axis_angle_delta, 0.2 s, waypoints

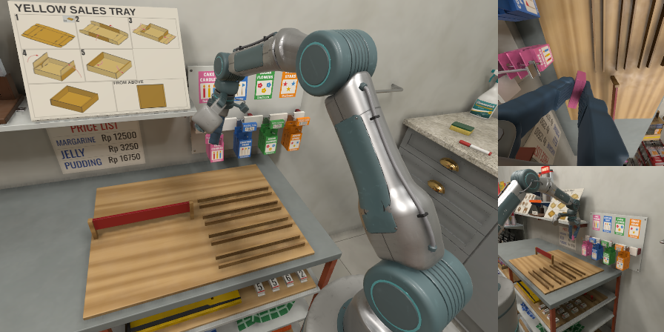R 703 67 1041, 11 15 -98, -83 56 -1, 13. Base. Camera -42 404 1507, 69 -45 -57, -50 -86 7

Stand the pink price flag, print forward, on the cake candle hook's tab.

position: 3.5 -3.1 2.5; rotation: -0.03 -0.01 1.00 14.5; gripper: 1.1
base: 0.0 0.0 0.0
